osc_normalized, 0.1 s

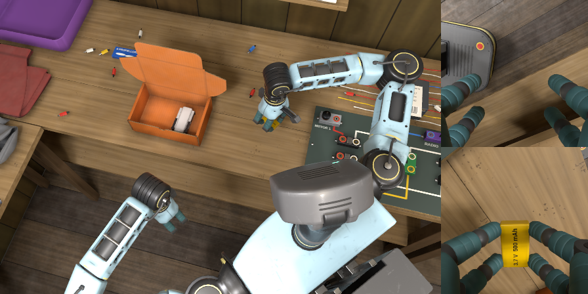R 394 -201 126, 0 -1 -100, -17 99 -1, 23, tips 18 -19 130, 19 20 131, -19 21 130, -19 -18 131. L 332 211 126, 0 0 -100, 98 19 0, 63, tips 19 40 131, 19 -39 131, -19 -39 131, -19 39 131. Base. Camera 8 210 1181, 35 -20 -91, -58 -82 -4

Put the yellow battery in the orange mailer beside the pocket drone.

[-0.002, -0.006, -0.001, 0.000, 0.000, 0.000, 0.85, 0.000, 0.000, 0.000, 0.000, 0.000, 0.000, 0.000, 0.000, 0.000, 0.000, 0.000, 0.000, -0.002, -0.006, 0.002, 0.000, 0.000, 0.000, -0.14, 0.000, 0.000, 0.000, 0.000, 0.000, 0.000, 0.000, 0.000, 0.000, 0.000, 0.000, 0.000, 0.008, 0.017, -0.004]
